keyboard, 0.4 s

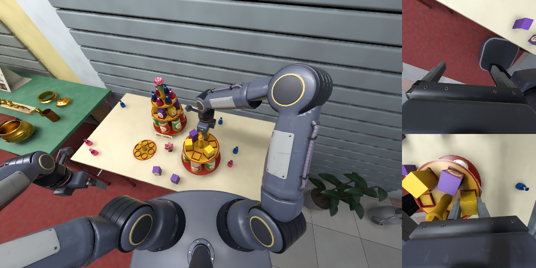R 23 606 412, 0 100 1, 35 -1 94, 33. L -439 574 134, 0 100 0, 100 0 7, 110. Base. Head 0 56. Camera 794, 0 83 56, 100 0 0

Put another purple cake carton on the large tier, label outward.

R> r4 z15 L> d1 w1 x40
